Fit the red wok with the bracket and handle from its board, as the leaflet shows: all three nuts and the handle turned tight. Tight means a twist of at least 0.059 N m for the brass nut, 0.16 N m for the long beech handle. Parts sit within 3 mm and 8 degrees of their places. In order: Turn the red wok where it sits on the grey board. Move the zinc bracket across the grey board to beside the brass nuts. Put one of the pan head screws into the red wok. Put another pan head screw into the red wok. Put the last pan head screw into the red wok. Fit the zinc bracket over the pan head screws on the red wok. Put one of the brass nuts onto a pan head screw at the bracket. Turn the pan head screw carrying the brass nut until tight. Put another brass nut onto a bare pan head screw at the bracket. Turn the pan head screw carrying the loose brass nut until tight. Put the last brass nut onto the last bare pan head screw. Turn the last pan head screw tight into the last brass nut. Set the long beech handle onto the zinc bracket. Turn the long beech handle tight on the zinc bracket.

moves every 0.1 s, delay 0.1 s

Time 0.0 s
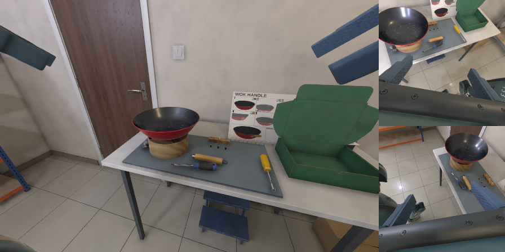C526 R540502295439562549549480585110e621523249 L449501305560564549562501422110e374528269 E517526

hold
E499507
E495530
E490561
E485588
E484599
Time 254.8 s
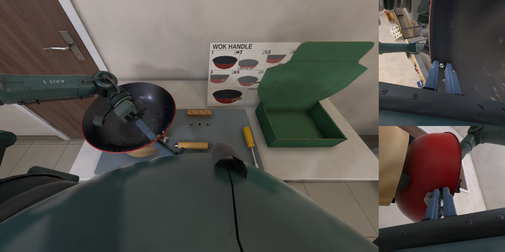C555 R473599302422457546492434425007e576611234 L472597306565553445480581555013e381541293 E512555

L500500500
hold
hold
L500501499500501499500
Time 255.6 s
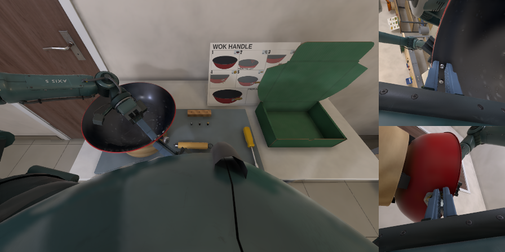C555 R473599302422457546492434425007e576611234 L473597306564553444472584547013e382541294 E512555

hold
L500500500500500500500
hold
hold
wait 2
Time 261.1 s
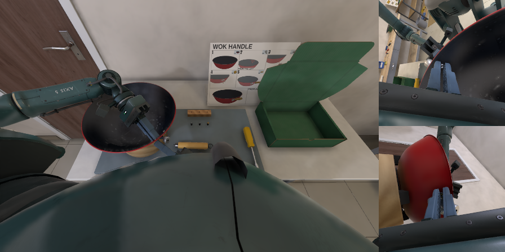C555 R473598302423451541527417451007e578609241 L473597306560553441440579510007e383558291 E512555

R500499499488491509500
R500499500488491509500
R500499500488490510500
R500499499488490510500
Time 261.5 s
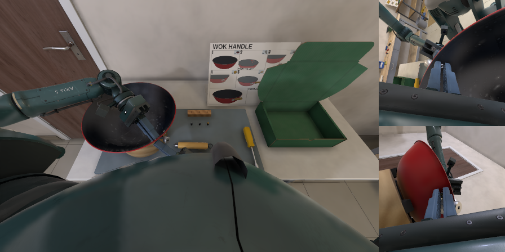C555 R473598302425447540544415471007e579608244 L473597306560553441440579510007e383558291 E512555

R500499500488491509500
R500498500489491509500
R500499500490492507500
R500499500492494506500
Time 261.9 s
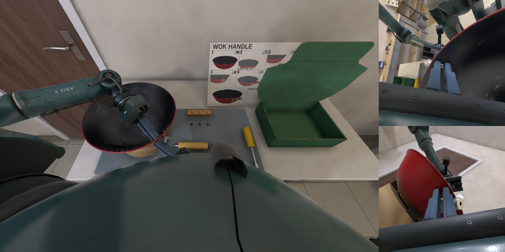C555 R473597302427443539558419491007e578608247 L473597306561553441440580510007e383558291 E512555

hold
hold
R499499500499499500510
R499500500499499500505
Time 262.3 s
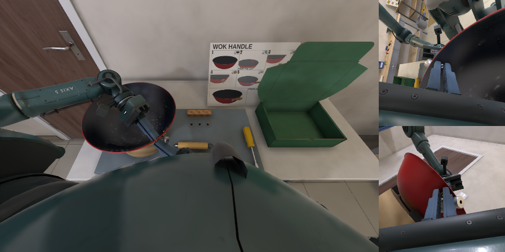C555 R473597302428443539561421498007e578607248 L473597306560553441440579510007e383558291 E512555

hold
R500499500
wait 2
R500499497 L500500499501500500510
R502499492501500500500 L500499500500500500508
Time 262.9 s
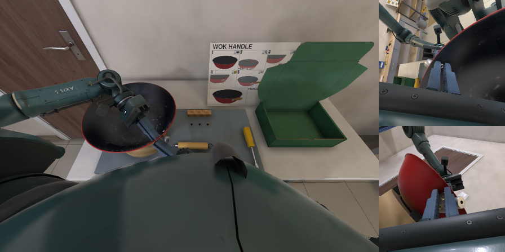C555 R473597301428443539561421499012e578607248 L473597306561553441440580510007e383558291 E512555

R510498483502500499500 L497496503498498501500
R518497477505498498500 L494493507494494505517
R518494479515495495500 L493493511485483514500
R513493485524492492503 L495494513475473523500
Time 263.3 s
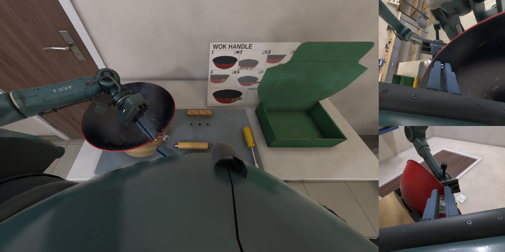C555 R477596295426443536560420497012e583607245 L472596307561553441438578505007e382557290 E512555

R509494490529491490500 L499497509467469529500e498491501
R509495491531490490500 L502499506463469532500e501492505
R510496493531489492500 L503500504461469533500
R511499495531489494503 L503500504461469533500
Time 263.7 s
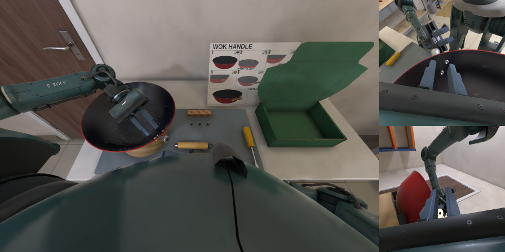C555 R482594290416446504551419471015e592598256 L471594311564553445424538447024e382553291 E512555

R511502498531489496500 L502500503462469533500
R512503500531488497500 L503500503462468533500
R513505502531487497500 L503500504461468533500
R514507504531487498504 L503499504461469533500
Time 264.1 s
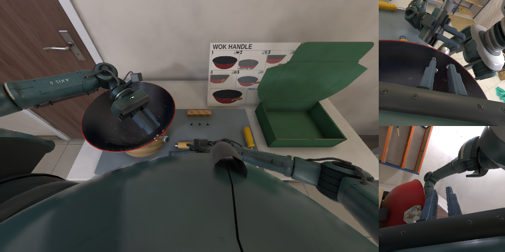C555 R487594288415459467552435445018e593588269 L472594312564553445458465416024e383552293 E512555

R514509506531487499500 L503500504461469533500
R515511508531486498500 L502500503461468534500
R515512511531486498500 L502500504461468533500e503493506
R515512514531486498503 L503500504461468533500e503493506
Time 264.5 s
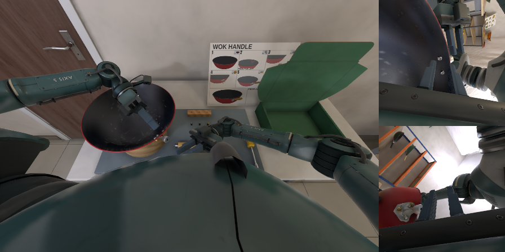C555 R494599291424485437563462432022e589579280 L473594314564553445523418448024e384551295 E512555

R515514515530486498500 L503500504462469533500e503493506
R516514518530486498500 L502500503461468534500
R516515520530485498500 L501499502461468533500
R516515522530484498504 L501499501461469533500
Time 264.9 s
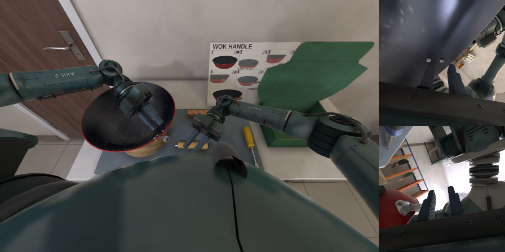C555 R501604297439520423577491436025e584569289 L475594316564553445571432518024e385547297 E512555

R515516524529483498500 L500500501461469533500
R516516527528482498500 L500500500461468534500
R517516529526480498500 L499500500462468533500
R517516531526479498500 L499500500461468533500
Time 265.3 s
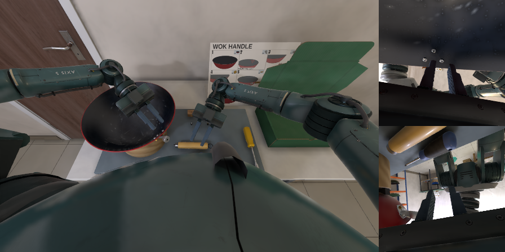C555 R508611308459554427590511459029e578560295 L475593316564553445567497575024e386545298 E512555

R516517533525478497500 L499500500460468533500e502489504
R517517534524477496500 L500500500461469533500
R517516536524476497500 L500499500462469533500
R516515539524475497500e486485504 L500500500464471531500
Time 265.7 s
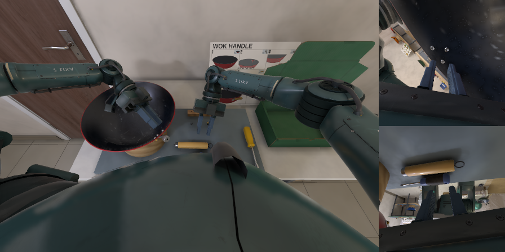C555 R515617322485581443599515496029e570553298 L475593316565553445512564576024e386541299 E512555

R516516541523475498500 L500500500477481520500
R515514539522476498500 L500500500492493507500
R512512532518481499500
R509508524514486500500
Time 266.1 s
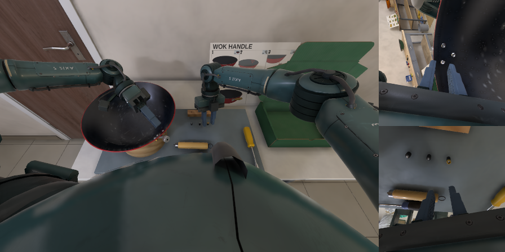C555 R523624339505596471593506536029e566549300 L475593316565553445471583547024e387539300 E512555

R505505513507492500500
hold
R499500500
hold
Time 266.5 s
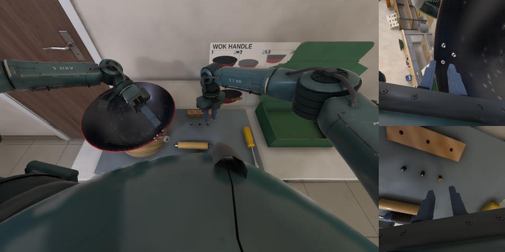C555 R525626346509598484587500549029e566548300 L475593316565553445472583547024e386539300 E512555

R500501500500501500494
R500507500
R500514499500500500490
R500516499501500500500
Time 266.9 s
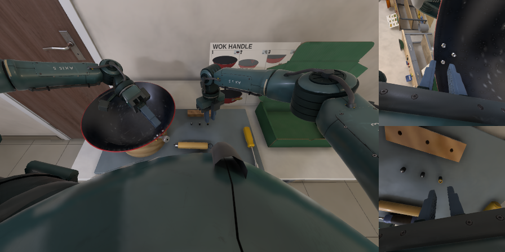C555 R525628346509598484587500548019e565549300 L475593316565553445472583547024e386539300 E512555

R500515499
R500512500
R500509500
R500505500
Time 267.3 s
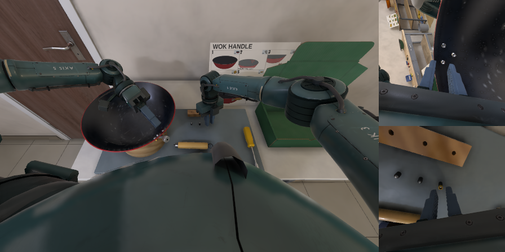C555 R525634346509598485587500548017e564552299 L475593316565553445472583547024e386539300 E512555

R500502500500500500497
hold
hold
R500500500500500500486
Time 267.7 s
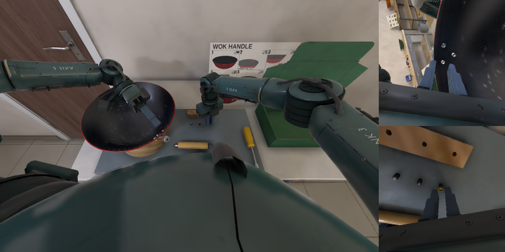C555 R525635346509598485587500549014e564553299 L475593316565553445472583547024e386539300 E512555

hold
hold
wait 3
R500500500500500500510
R500500500500500500506
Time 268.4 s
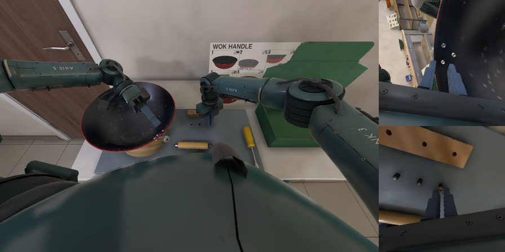C555 R525635346509598485587500549009e564553299 L475593316565553445472583547024e386539300 E512555

hold
hold
R500499500
hold
R500499500
